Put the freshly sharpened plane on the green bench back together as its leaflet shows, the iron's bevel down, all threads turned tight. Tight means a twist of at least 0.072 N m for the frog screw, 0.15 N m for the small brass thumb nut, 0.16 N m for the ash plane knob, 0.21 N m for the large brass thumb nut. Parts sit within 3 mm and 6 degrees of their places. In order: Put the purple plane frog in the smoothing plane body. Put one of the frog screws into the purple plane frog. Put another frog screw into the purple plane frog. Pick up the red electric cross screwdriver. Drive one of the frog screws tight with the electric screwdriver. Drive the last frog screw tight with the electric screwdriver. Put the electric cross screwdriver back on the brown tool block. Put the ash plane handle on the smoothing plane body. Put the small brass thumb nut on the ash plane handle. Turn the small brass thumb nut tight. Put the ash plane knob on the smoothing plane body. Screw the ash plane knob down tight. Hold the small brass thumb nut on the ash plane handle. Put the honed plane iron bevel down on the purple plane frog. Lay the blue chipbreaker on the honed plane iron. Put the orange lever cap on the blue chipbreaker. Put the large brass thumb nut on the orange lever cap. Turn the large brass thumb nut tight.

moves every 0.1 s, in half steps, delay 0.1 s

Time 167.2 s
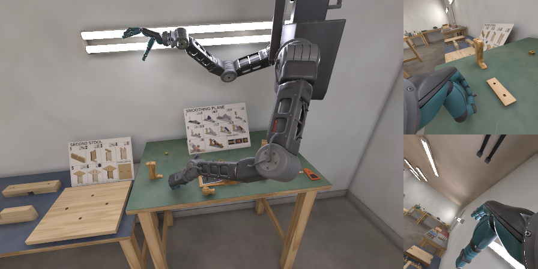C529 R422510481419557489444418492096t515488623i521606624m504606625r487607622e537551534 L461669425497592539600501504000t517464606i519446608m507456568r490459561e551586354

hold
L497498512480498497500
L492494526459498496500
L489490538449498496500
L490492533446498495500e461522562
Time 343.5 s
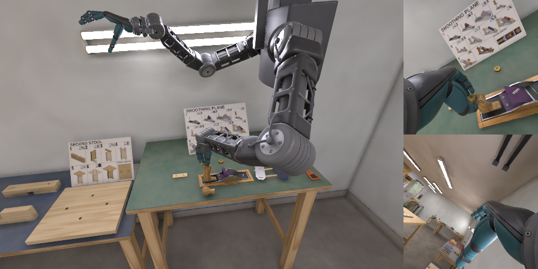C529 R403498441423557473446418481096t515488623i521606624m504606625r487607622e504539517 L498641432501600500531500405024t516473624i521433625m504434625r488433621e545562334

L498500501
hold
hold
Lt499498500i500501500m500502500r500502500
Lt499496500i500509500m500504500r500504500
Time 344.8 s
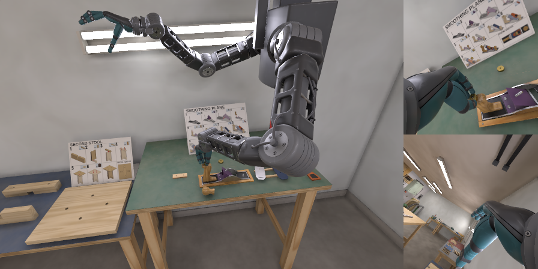C529 R403498441422557473446418481096t515488623i521606624m504606625r487607622e504539517 L497640432500600500534500406011t515465623i522437626m504441624r488444621e546563334

Lm501506498
Lt504476490i497523492
Lt504476490i497524491m501507498
L503506498500512500500t504478489i498522491
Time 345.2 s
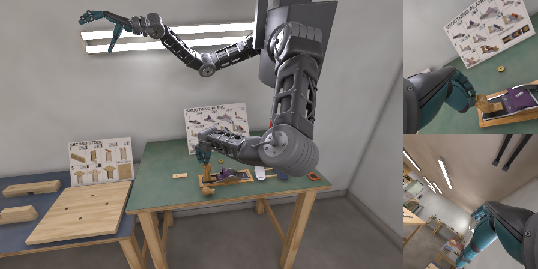C529 R403497441422557473446418481096t515488623i521606624m504606625r487607622e504539517 L497640432500600500534500406004t515459621i521438626m504443624r488444621e546562334

L503506498500526500500t504478489i499521491m500505497
L503506498502538499500t503481491i499519492m500504498
L503506498500542497500t502484493i500517493m500502498
L502506496499542498500t501486494i500516494m500501499
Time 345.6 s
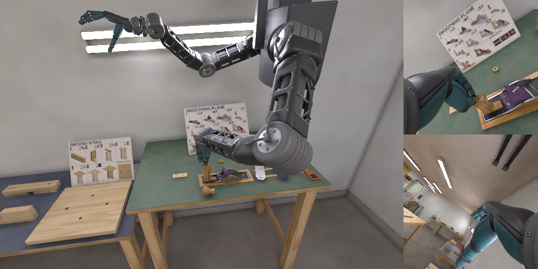C529 R403497441422557473446418481096t515488623i521606624m504606625r487607622e504539517 L497640433500600501516501401004t516460622i520438626m504444623r488444621e543561334

L503506498500542500500t500487495i499515495
L503506498500532500500t500488495
Lt499487494
Lt498485494i500517495m501503500r500503500
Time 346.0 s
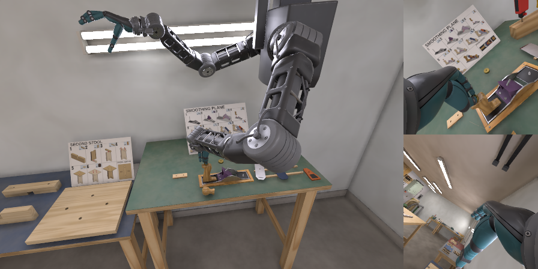C529 R403497441422557473446418481096t515488623i521606624m504606625r487607622e504539517 L497639433500600500492500400004t519460622i520439626m504444623r488444621e537560336

Lt498484494
hold
Lt498489496i500511497m500501500r500500501
Lt499497498i500501499m500500499r500499500
Lt500501499i499496500m500498499r500497500
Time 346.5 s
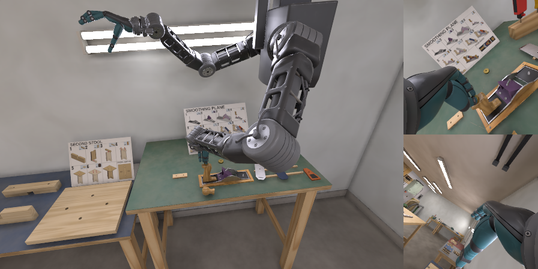C529 R403497441422557473446418481096t515488623i521606624m504606625r487607622e504539517 L497639433500600500492500400003t519461623i521441626m504445624r488447622e537560337

Lt500503500i499495500m500496500r500495500
Lt500508501i499493500m500492501r500490500
Lt498512502m500489501r500489500
Lt497516503i501497499m500492501
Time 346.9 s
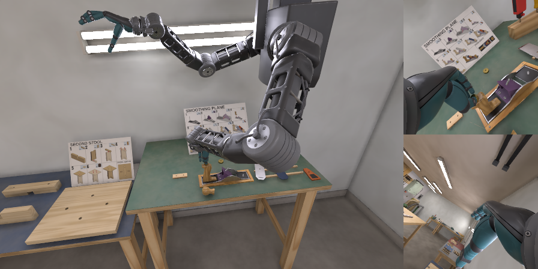C529 R403497441422557473446418481096t515488623i521606624m504606625r487607622e504539517 L497640433500600500492500400011t518462621i520433626m504439624r488439622e537560337

L502506496t497517503i501500499r500496500
Lt497517503i501501500m500499501
Lt499502501i500501500
L498498501500492500500t500496500
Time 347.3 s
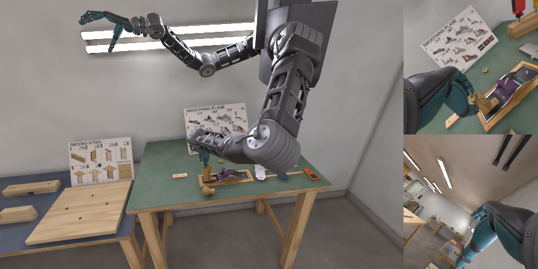C529 R403498441422557473446418481096t515488623i521606624m504606625r487607622e504539517 L497640432500600500492500400032t515479625i521432625m504433625r488433622e537560337

L500500500500468500500t500494500
L502504499500442500500
L504506499500430500500t500498500
L501504502498436501500
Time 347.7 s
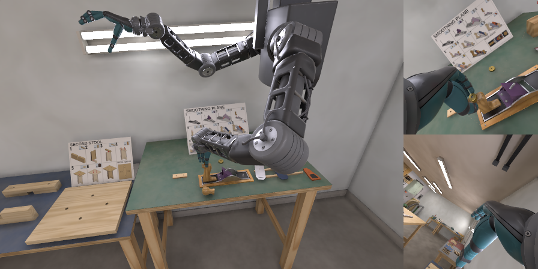C529 R403497441423557473446418481096t515488623i521606624m504606625r487607622e504539517 L497641432500600500519500402026t515474625i521433625m504433625r488433622e541560335

L498502501498460501500
L498500501
hold
hold
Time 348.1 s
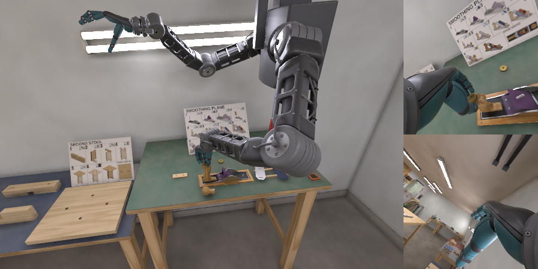C529 R403497441422557473446418481096t515488623i521606624m504606625r487607622e504539517 L497641432500600500541500409025t515473625i521433625m504433625r488433622e547563334

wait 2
Lt500494500i500507500m500508500r500505500
Li500510500m500510500
Lt500495500i500505500m500505500r500505500
Lt500495500i500498500m500503500r500505500
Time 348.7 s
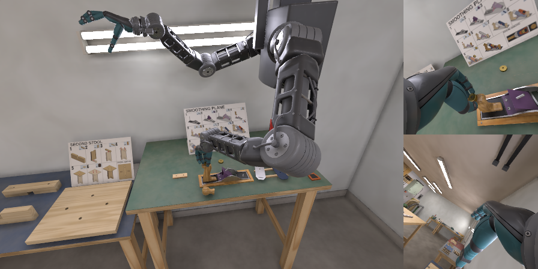C529 R403497441422557473446418481096t515488623i521606624m504606625r487607622e504539517 L497641432500600500541500409016t515469625i521436626m504439625r488437622e547563334

Lt501489497i499507498m500502499r500507500
Lt503477491i499516495m500507497
Lt503475489i499520493m501508496
Lt502482493i499515495m501506497
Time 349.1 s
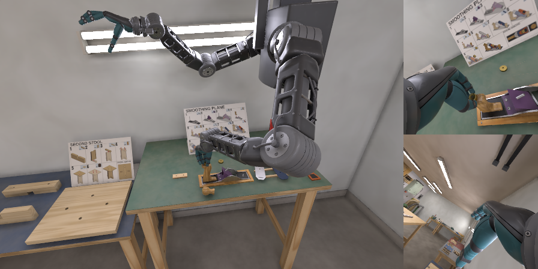C529 R403498441422557473446418481096t515488623i521606624m504606625r487607622e504539517 L497641432500600500541500409012t515466624i521437626m504441625r487444622e547563334

Lt503484494m501505498
hold
L502500499500504500500
L502500499500518500500i500514495
L502500499502532499500m500505498
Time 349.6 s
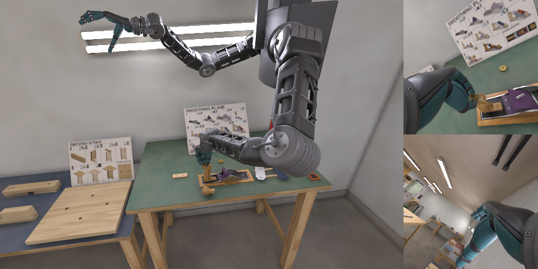C529 R403497441422557473446418481096t515488623i521606624m504606625r487607622e504539517 L497641432500600500539500408012t515466624i521437626m504441625r488445622e547563334

L500500500502540499500t503481493i499516495
L502500499502540499500t502478491i499517494m500505497
L502500499500540500500t501477490i499519493
L502500499500536500500t500478491
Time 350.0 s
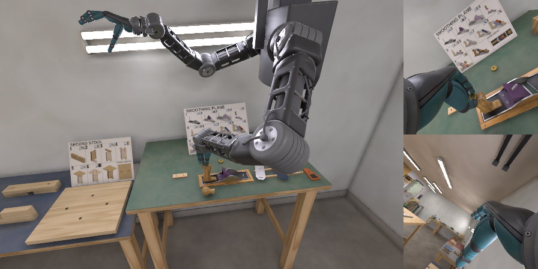C529 R403497441422557473446418481096t515488623i521606624m504606625r487607622e504539517 L497641432500600500514500401011t518465624i521436626m504443624r488445622e541560335

L501500502500522500500t499478491m501505498
Lt498478491i498520492
L503498500
hold
Lt496478491i499520493
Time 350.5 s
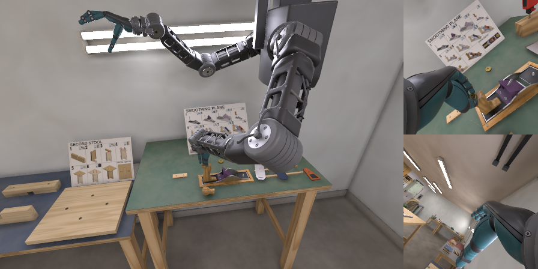C529 R403497441422557473446418481096t515488623i521606624m504606625r487607622e504539517 L497641432500600500501500400010t519465624i521436626m504443624r488445622e538559336

L502500499499512498500
L500498500500526500500
L501498502500526500500t495479491m501504498
hold
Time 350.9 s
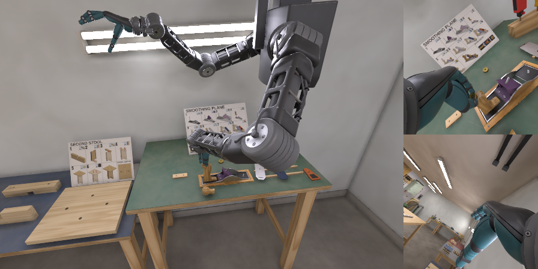C529 R403497441422557473446418481096t515488623i521606624m504606625r487607622e504539517 L497641432500600500490500401010t519465624i520436626m504444624r488445622e536559337

Lt493480492m501502499
hold
hold
L503500500500512500500t492481492
L506500501500520500500
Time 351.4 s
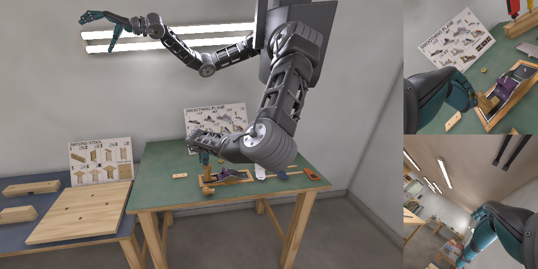C529 R403497441422557473446418481096t515488623i521606624m504606625r487607622e504539517 L497641432500600500487500401010t519465624i520436626m504444624r488445622e535560337

Lt491481492i500520493
hold
L507500500500502497500t499483494
Lt506484495i499519493m500502500r500502500
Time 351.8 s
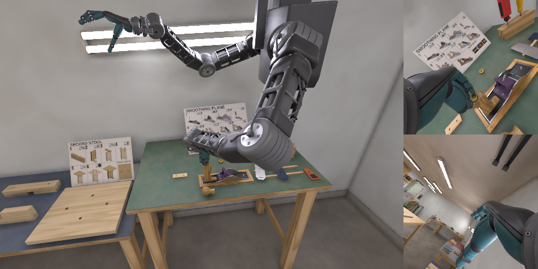C529 R403497441422557473446418481096t515488623i521606624m504606625r487607622e504539517 L497641433499600500479500402005t506462622i521438626m505445624r488445622e534560338

Lt512485495i499513495m500503499
Lt512486496i499512496
Lt511489497i499510497m500500499r500499500
L505500496t510500500i499503498m499494501r500493500
L505500496t508512502i500494499m499489501r500488500
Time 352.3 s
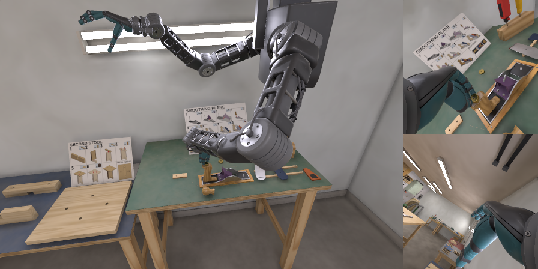C529 R403497441422557473446418481096t515488623i521606624m504606625r487607622e504539517 L497641433500600501478501402001t506459621i521440626m505446623r488446622e534560338

Lt508516503i500491500m500486502r500486500
Lt509515503i500491500m500490501
L499500498t505509501i500495500
L496494501t502502500i500499500
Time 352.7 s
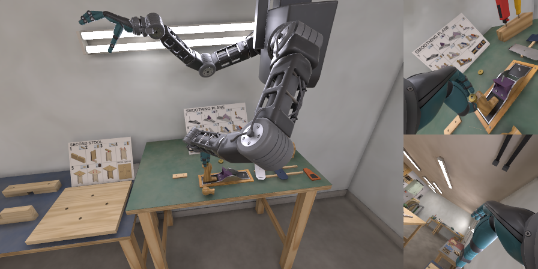C529 R403498441423557473446418481096t515488623i521606624m504606625r487607622e504539517 L498641432501600500478500403028t514474624i521431625m504432625r488432622e534560338

L497486500498500501500t500499500
L499474498
L500464500t499499500i500501500
L500466500
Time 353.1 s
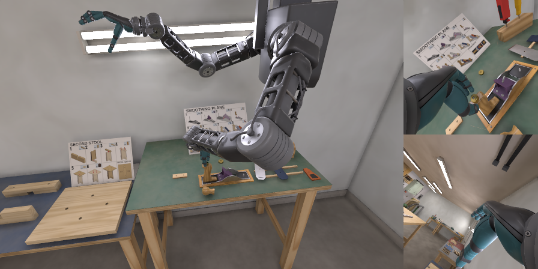C529 R403498441422557473446418481096t515488623i521606624m504606625r487607622e504539517 L497638432500600500478500403031t516476624i521430625m504431625r487430622e534559338

hold
hold
hold
hold
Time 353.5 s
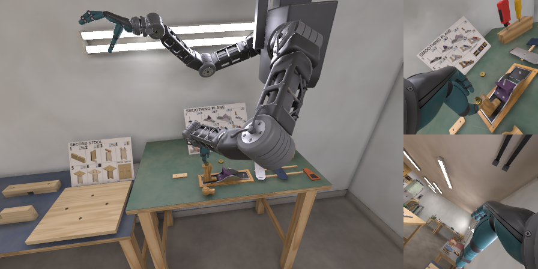C529 R403498441422557473446418481096t515488623i521606624m504606625r487607622e504539517 L497634432500600500478500402030t515476624i521431625m504431625r487430622e534557336

Lt500504501i500494502m500498501r500501500
Lt500515502i501482503m500489502r501512493
Lt500527501i502475501m501476502r502526476
L500498500t500530498i502472497m502469500r502527456
Lt500521496m502475498r503515459
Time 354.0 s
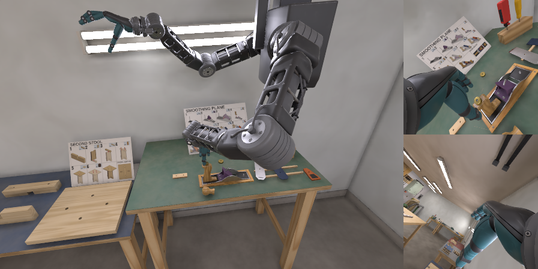C529 R403498441422557473446418481096t515488623i521606624m504606625r487607622e504539517 L497634432500600500478500402072t515497626i523408628m504412628r488452604e534557336

Lr501504475
Lt500504499r500499489
Lr500499494
Li500499500
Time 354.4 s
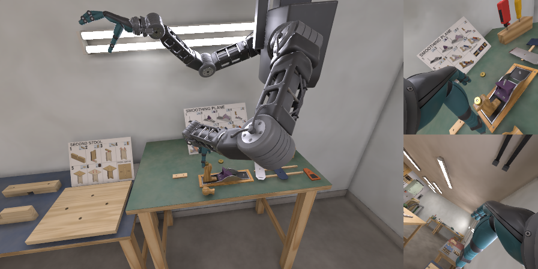C529 R403498441422557473446418481096t515488623i521606624m504606625r487607622e504539517 L497634432500600500478500402096t515512623i523395625m506394625r490460568e534557336

L499500498500500497500t500489502i500505501m500506500
L496492481499494488500t500488502i500512501m500512500
L490486460496488475500t500486501i500511500m500512500
L485492436494484462500t500490500m500512500
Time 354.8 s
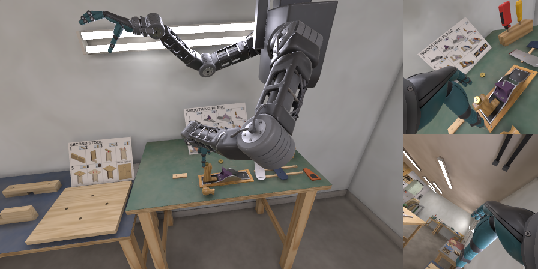C529 R403498441422557473446418481096t515488623i521606624m504606625r487607622e504539517 L497633430505600499480500402083t515502625i523405627m506402625r490460566e534557336

L482508426495482454500t500491499i500508499m500512500
L484526422497480452500t500501500i500501500m500501500
L485544426496480455500t500490499i500507500m500505499r500500499
L490566447496486468500t500496500m500505500r499500500
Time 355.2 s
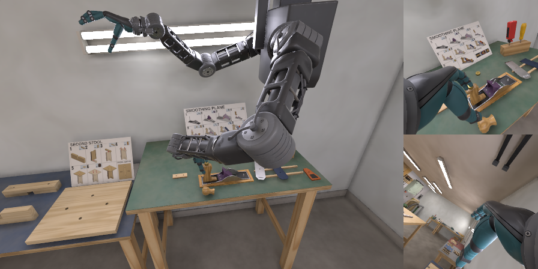C529 R403497441422557473446418481096t515488623i521606624m504606625r487607622e504539517 L495635415536593499493501400068t515494625i523411625m506412625r490460566e533555335

L494582472497492482500m500505500
L499586488t500492500i500504500m500504500e487534540
L499580496499498498500t501479497i500510499m500509498r500499498e489530538
L499556498t500502500i501500500m501500500r501500500e493522528
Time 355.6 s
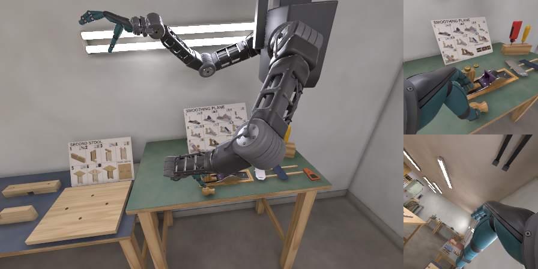C529 R403497441422557473446418481096t515488623i521606624m504606625r487607622e504539517 L494651409547588500499500400050t515484624i523419625m506419625r490460566e532562342

L501532502
L500512500m500495501
Lr500500501
L500500500
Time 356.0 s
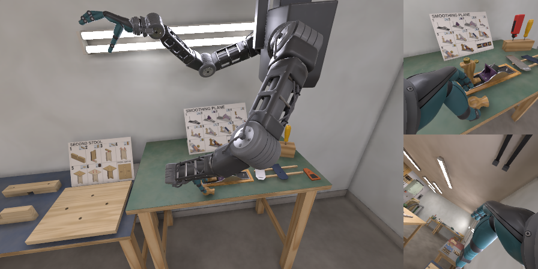C529 R403498441422557473446418481096t515488623i521606624m504606625r487607622e504539517 L494657409547588500499500400055t515488625i524418625m506418625r490460566e531565346

hold
hold
L500512500500502500500
L501524502
L502532503500502500500
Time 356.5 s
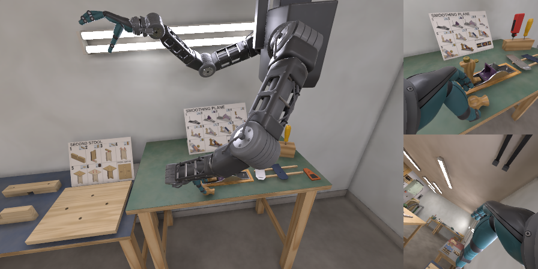C529 R403497441422557473446418481096t515488623i521606624m504606625r487607622e504539517 L494659409547588499498500400056t515489625i524418625m506418625r490460566e531565346

L501532502500502503500
L500532503500504503500
L500530503
L500520503
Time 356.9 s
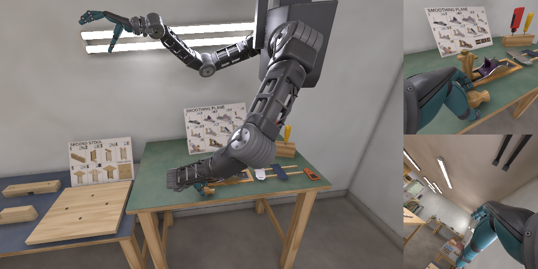C529 R403498441422557473446418481096t515488623i521606624m504606625r487607622e504539517 L495665410546589498496500400056t515489625i524418625m506418625r490460566e530569350

hold
hold
hold
Lt500494500i500505500m500505500
hold
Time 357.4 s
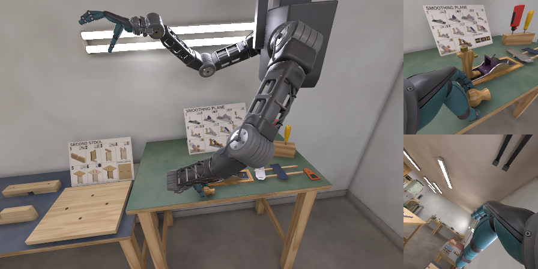C529 R403498441422557473446418481096t515488623i521606624m504606625r487607622e504539517 L495667410546589498496500400056t515489625i524418625m506418625r490460566e530570353

Li500505500m500505500
Lt500496500i500505500m500505500
Lt500496500i500505500m500505500
Lt500496500i500505500m500505500
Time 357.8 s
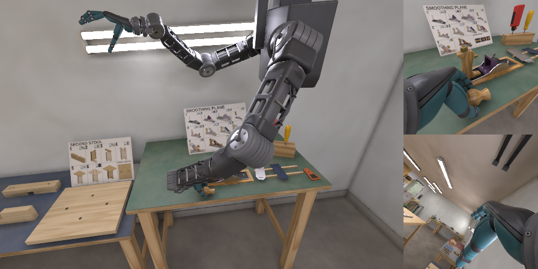C529 R403498441422557473446418481096t515488623i521606624m504606625r487607622e504539517 L495667410546589498496500400042t515482625i524425625m506425625r490460566e530570352

Lt500496500i500505500m500505500
Lt500499500i499500500m500505500
Lt500501500m500505500
Lt500494499i499504499m500502499
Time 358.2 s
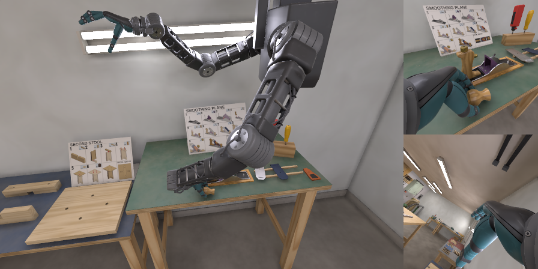C529 R403498441422557473446418481096t515488623i521606624m504606625r487607622e504539517 L495667410546589498496500400037t515481625i524427626m506430626r490460566e530570352

Lt501483497i499509499m500505498r500500497
Li500508499
Lt501482496i499509498m500507498r500500497
Lt502482495i499510497m500508497r500500497
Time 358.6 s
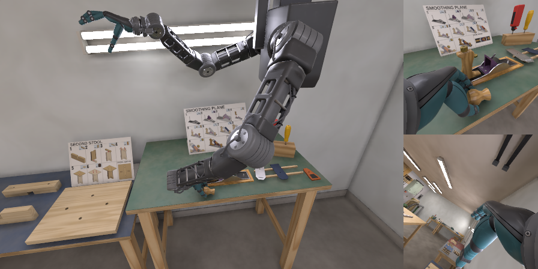C529 R403498441422557473446418481096t515488623i521606624m504606625r487607622e504539517 L495667410546589498496500400034t515478625i524428626m506431625r490460564e530570352

Lr500500497
Lr500500497
Li499510498r500500497
hold
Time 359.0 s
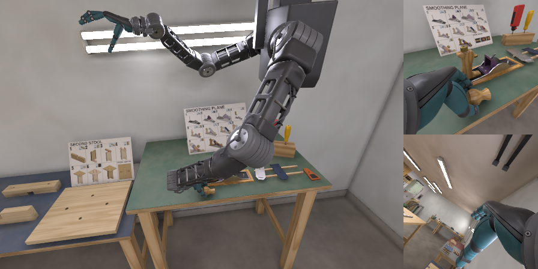C529 R403498441422557473446418481096t515488623i521606624m504606625r487607622e504539517 L495667410546589498496500400033t515478624i524429625m506431625r490460560e530570352

L500496500t501482496m500507498r500499498
L500488500
L500468500
L500444500r499499499
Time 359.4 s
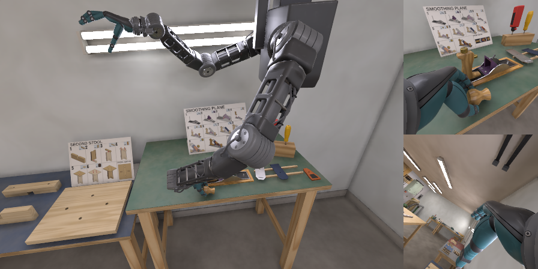C529 R403498441422557473446418481096t515488623i521606624m504606625r487607622e504539517 L495665410546589498496500400033t515478624i524429625m507431625r490459558e530569352

L500424500
L500414500
L501412502t502481496i499511498m499508497r500499499e503456455
L501412502t502479495i498512498m499509497e502456459
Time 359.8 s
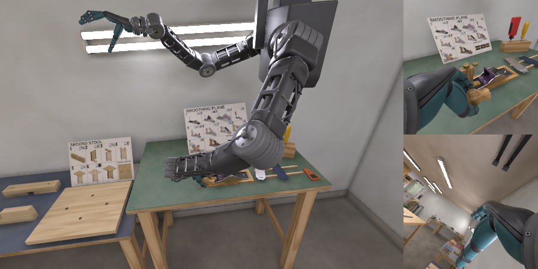C529 R403498441422557473446418481096t515488623i521606624m504606625r487607622e504539517 L494650410545589498496500400033t515478624i524429625m507431625r489458557e531563343

L500430500t503476494i498514497m499510496
L500464500t503475493m500511496
hold
Lt501483496i499511498m500507498
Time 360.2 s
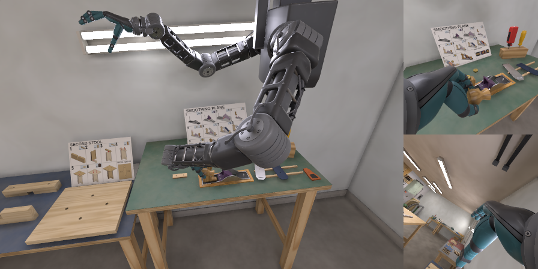C529 R403498441422557473446418481096t515488623i521606624m504606625r487607622e504539517 L495639410545589498496500400033t515478624i524429626m506432625r490457556e532557337

L500500500
hold
Li499511497 B493498500
B480495500
B464492499
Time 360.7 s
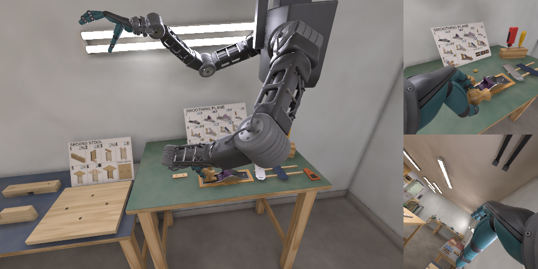C529 R403497441422557473446418481096t515488623i521606624m504606625r487607622e505539517 L495639410546589498496500400033t515478624i524429626m506431625r490457556e532557337

B451490499
B442488499
B438487500
B439487500
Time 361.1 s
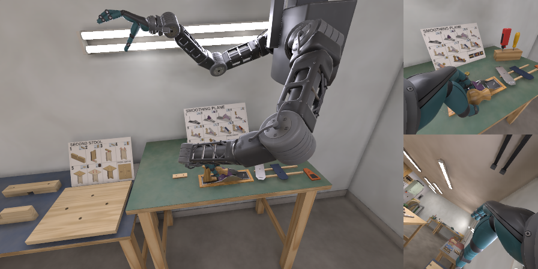C529 R421497443422557473446418481096t515488623i521606624m504606625r487607622e523539519 L513639412546589498496500400033t515478624i524429625m506431625r490457556e550557340

B444488500
B453490499
B466493499
B481496500
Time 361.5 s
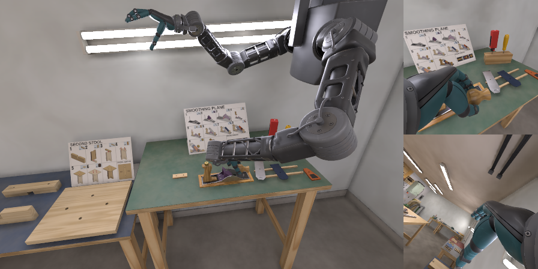C529 R445498446423557473446418481096t515488623i521606624m504606625r487607622e546539522 L537639415546589498496500400033t515478624i524429625m506431625r490457556e573557342

hold
hold
hold
hold
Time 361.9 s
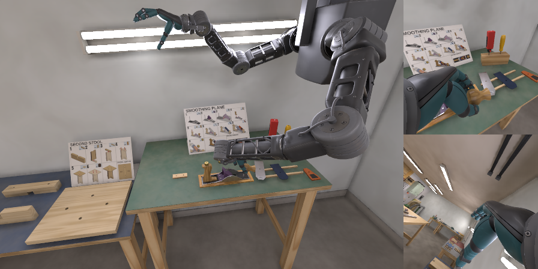C529 R450497446422557473446418481096t515488623i521606624m504606625r487607622e551539522 L541639416546589498496500400033t515478624i524429625m506431625r490457556e578557343

hold
hold
L503504508494494512500
L509508516488488524500
